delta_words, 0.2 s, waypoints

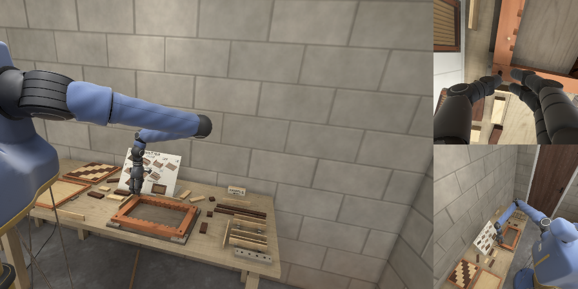R -440 697 1122, -2 100 -2, -6 -2 -100, 13, tips 0 -19 176, 15 17 178, -15 17 178. Base. Camera 790, 3 29 96, 100 -9 0

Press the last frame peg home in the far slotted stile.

R right 1 down 3 near 7 tipaway 1 tipright 1 close 1t500500500i500500500m500499499 B500500500
